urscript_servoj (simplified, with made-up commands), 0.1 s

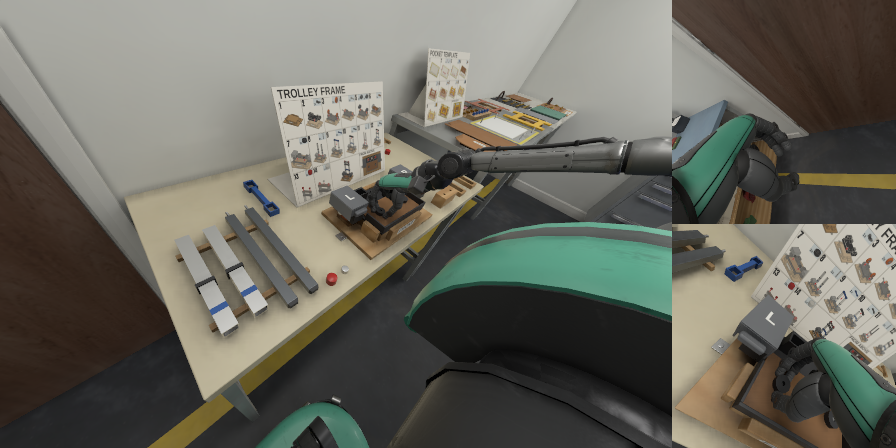R joints 52 124 -66 120 109 -22 -7, 389 -495 826, 0 0 -100, 100 3 0, 19, tips 15 31 124, 24 65 125, 6 65 125, -10 40 62, -21 39 56. L joints -34 61 72 127 65 -86 33, 391 497 929, 0 0 -100, -90 -45 0, 31, tips 15 -24 125, 24 -70 125, 6 -70 125, -10 -40 66, -21 -39 60. Torso joints 156. Base. Head -42 34. Camera 169 -59 1199, 46 -55 -69, -65 -74 16
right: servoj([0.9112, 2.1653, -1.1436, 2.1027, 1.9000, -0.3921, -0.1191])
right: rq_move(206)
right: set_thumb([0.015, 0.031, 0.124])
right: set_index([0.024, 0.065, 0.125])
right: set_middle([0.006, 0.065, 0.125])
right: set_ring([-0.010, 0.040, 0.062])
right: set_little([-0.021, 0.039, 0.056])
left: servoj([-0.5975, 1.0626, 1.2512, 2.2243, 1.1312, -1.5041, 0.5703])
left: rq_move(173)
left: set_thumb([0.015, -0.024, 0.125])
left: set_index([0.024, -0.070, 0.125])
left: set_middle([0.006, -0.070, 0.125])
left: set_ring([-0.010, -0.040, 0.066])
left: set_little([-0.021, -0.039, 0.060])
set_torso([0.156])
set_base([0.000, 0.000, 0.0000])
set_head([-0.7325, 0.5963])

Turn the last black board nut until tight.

right: servoj([0.6642, 2.2587, -1.0042, 2.1724, 1.5360, -0.2616, 0.5070])
right: rq_move(245)
right: set_thumb([0.016, 0.040, 0.121])
right: set_index([0.023, 0.062, 0.124])
right: set_middle([0.006, 0.059, 0.123])
right: set_ring([-0.010, 0.040, 0.060])
right: set_little([-0.021, 0.040, 0.054])
left: servoj([-0.5984, 1.0620, 1.2505, 2.2260, 1.1304, -1.5039, 0.5714])
left: set_thumb([0.015, -0.023, 0.125])
left: set_ring([-0.009, -0.040, 0.066])
